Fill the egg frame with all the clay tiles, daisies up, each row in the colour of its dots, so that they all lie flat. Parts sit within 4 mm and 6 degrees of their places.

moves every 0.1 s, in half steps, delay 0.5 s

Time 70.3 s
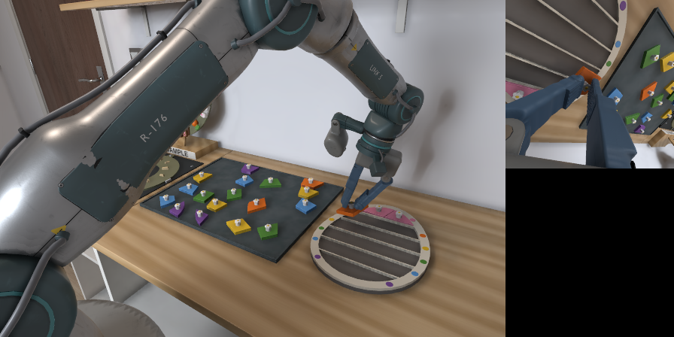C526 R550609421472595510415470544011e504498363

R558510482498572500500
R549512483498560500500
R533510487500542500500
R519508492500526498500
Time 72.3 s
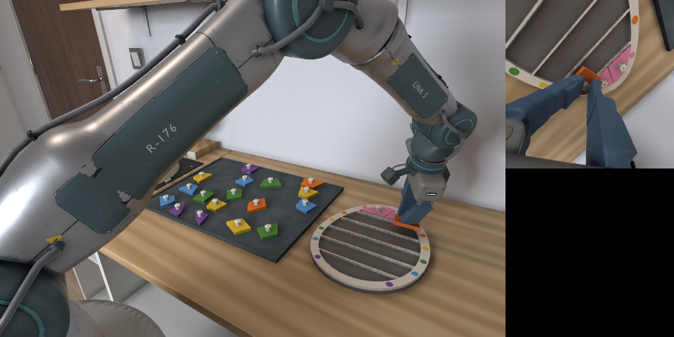C526 R579614413498595530512471595011e511500354

R502500502502500500500
R502500502511500493500
R498502498521500486500
R497502494517500486500
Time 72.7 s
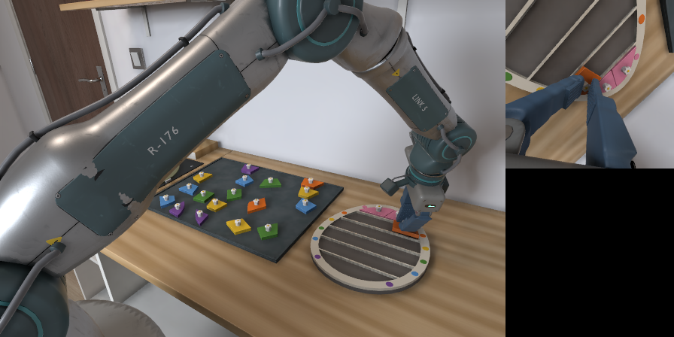C526 R579618413499594533511467594011e512501353

R497504492506500495510
R500502496500500500505
R500500496
hold
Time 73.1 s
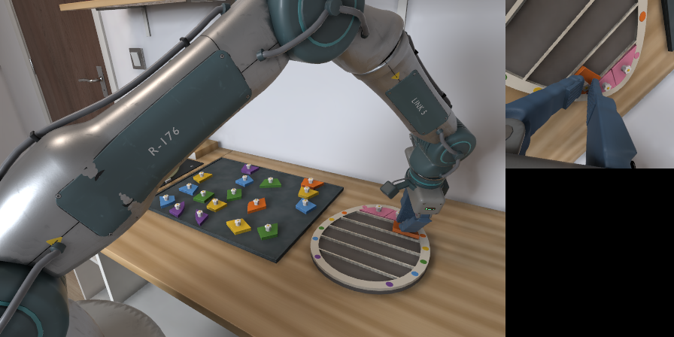C526 R579619414502593538510462592011e512501353

hold
hold
R498478496
R494460501
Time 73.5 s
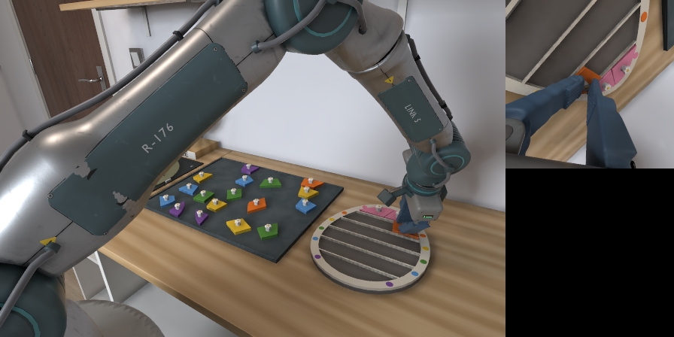C526 R579619413505590543508457590015e512498351

R484454520
R467464546498500500500
R445474576496498500500
R430480600496498500500
R421490611496498502500
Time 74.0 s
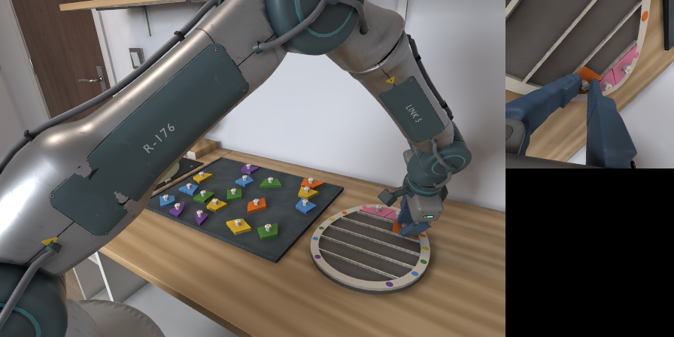C526 R579618413505590543508457590016e511498350

R423496610496500502500
R423498610496500502500
R423498608496500500500
R423500610496498500500
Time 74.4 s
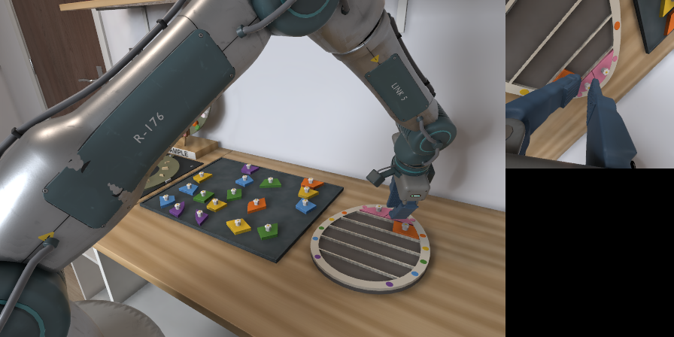C526 R573611422505591541508458591016e506494354

R424506606496498500500
R431512596496498502500
R442518580
R459518554
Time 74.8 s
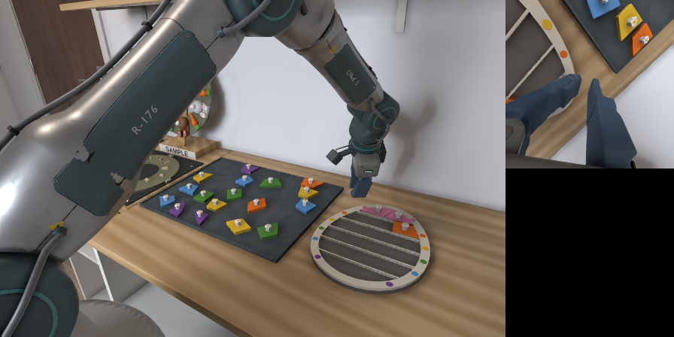C526 R558610444504592538508462592016e498495366

R475514533500500500500
R487506513
R494500505
hold
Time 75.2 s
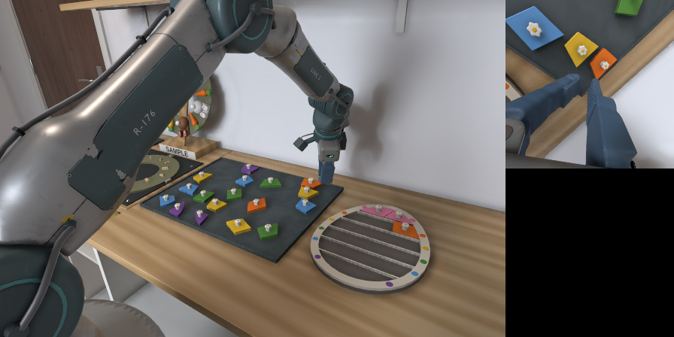C526 R542612466503594534507466594016e490502379

hold
hold
R500512502
R500524504
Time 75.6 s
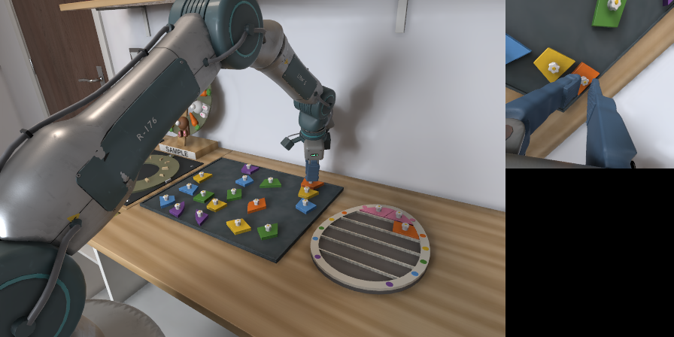C526 R536616475502594533507467594016e488507384

R500526504500498500500
R500512502
hold
R498498496502500500493
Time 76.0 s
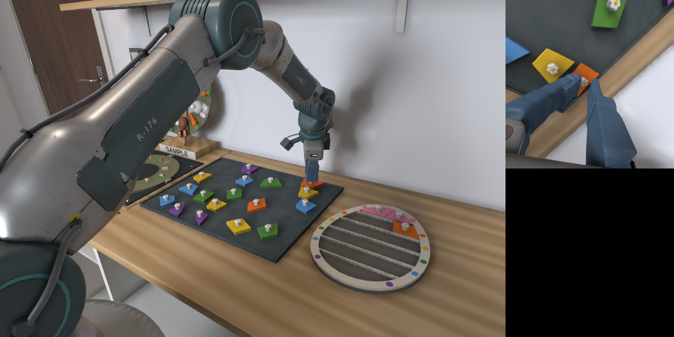C526 R536616475502594534507466594016e488507384

hold
hold
hold
R500494498
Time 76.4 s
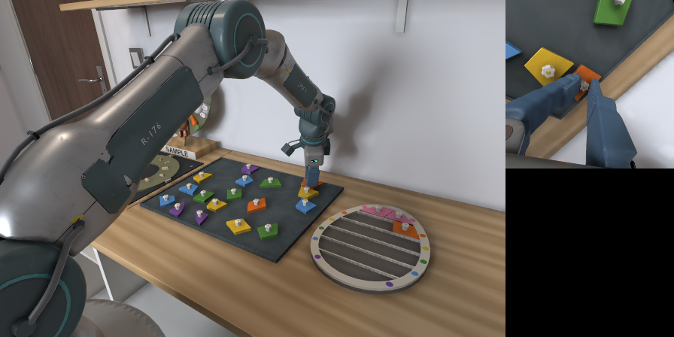C526 R537621476502594533506466594016e489510386

R500478498500500500495
R500460496500498500500
R503458486500484500504
R507468475498466500500
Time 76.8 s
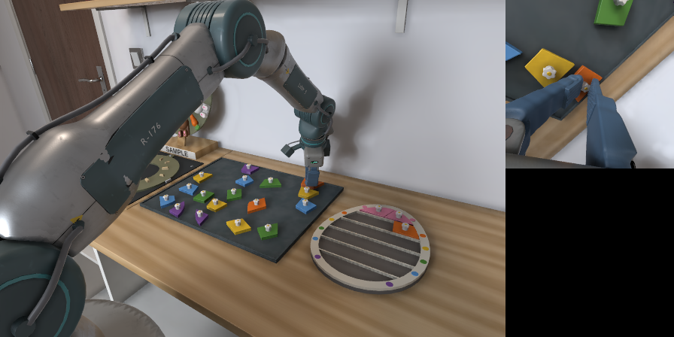C526 R536621476502594534506466594013e489510386

R514476460498444500500
R519478450498426500500
R522480443498418502500
R522484441496416502500
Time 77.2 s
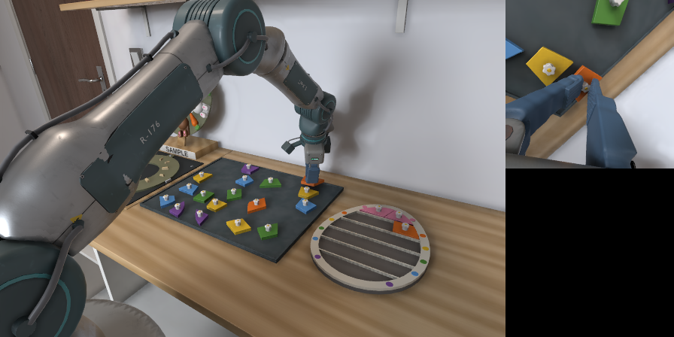C526 R537617476502594534506466594013e488508385

R522490441496416500500
R522492439498416498500
R524494439498416498500
R524494439496416498500
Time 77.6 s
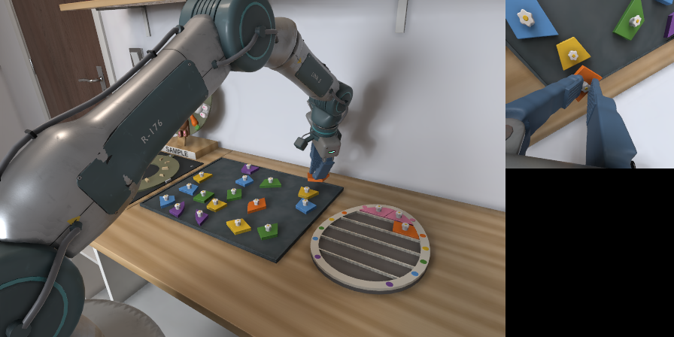C526 R539612469490594532472467590013e493508381

R524496439496416498500
R524494439496416498500
R526494437498416498500
R528496439498416496500
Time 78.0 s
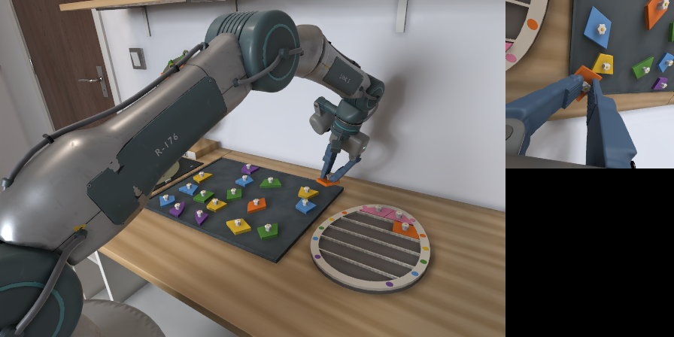C526 R545610458474595519427468560013e501515379

R528496439498416496500
R528496441498416496500
R530498439498416496500
R530500441500416496500
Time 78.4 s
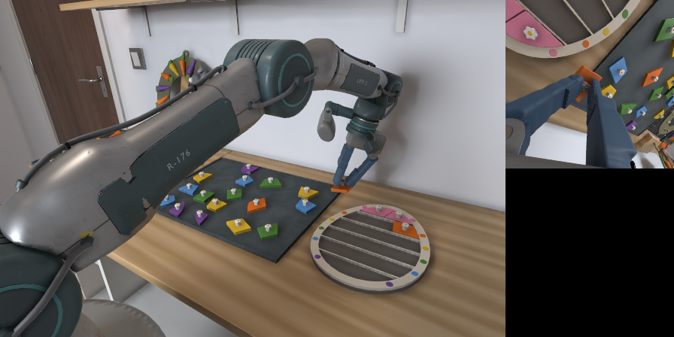C526 R550609446469595500405469509013e505525379

R530500443500416496500
R530504445500418496500
R527508449500426496500
R522512458500438496500
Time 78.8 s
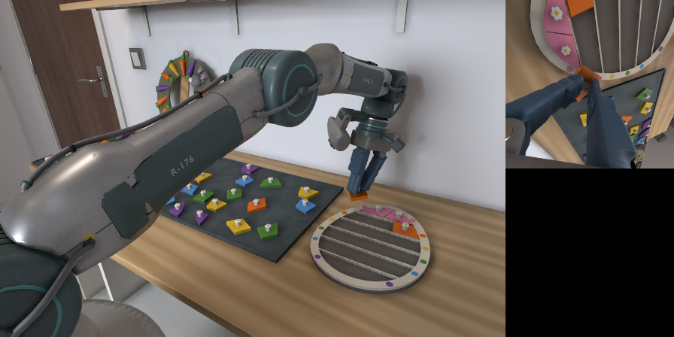C526 R558609433477596481420471448013e506525379

R515510472500458498500
R508508483500474500500
R503504490500488500500
R499500494502494498500
